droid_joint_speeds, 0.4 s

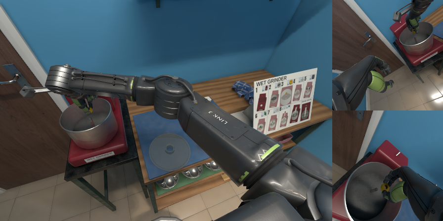R joints 87 -11 -83 54 49 -80 68, 597 130 225, -1 0 -100, 100 -2 -1, 18, tips 14 30 124, 25 64 125, 6 62 125, -10 43 56, -22 42 51. L joints 37 93 -14 129 84 -77 39, 381 358 324, -1 -1 -100, -100 1 1, 21, tips 15 -29 125, 24 -64 125, 6 -65 125, -10 -40 66, -22 -39 59. Torso joints 417. Base. Head -21 45. Camera 99 -24 628, 66 -25 -71, -35 -94 0

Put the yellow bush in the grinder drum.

[0.07, -0.07, -0.12, -0.09, 0.12, 0.06, 0.03, 0.97, 0.000, -0.012, 0.005, 0.000, 0.003, 0.003, 0.000, 0.005, 0.001, 0.000, 0.000, 0.000, 0.000, 0.000, 0.000, 0.03, -0.05, 0.03, -0.01, 0.01, -0.08, -0.01, 0.79, 0.000, 0.000, 0.000, 0.000, 0.000, 0.000, 0.000, 0.000, 0.000, 0.000, 0.000, 0.000, 0.000, 0.000, 0.000, -0.011, 0.000, 0.000, 0.000, 0.00, 0.00]
